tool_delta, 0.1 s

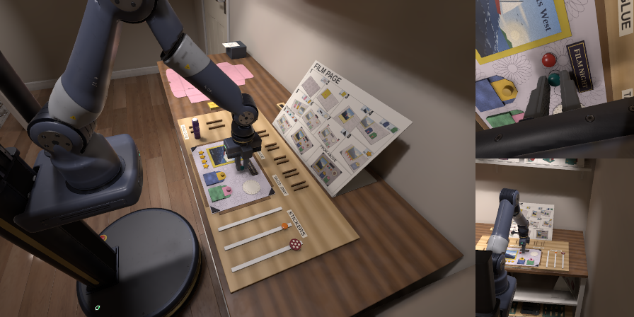R 21 552 502, 0 100 0, 94 0 35, 16. Base. Camera 594, 1 72 70, 100 -1 0

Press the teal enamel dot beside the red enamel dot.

R500500510500500500497 B500500500
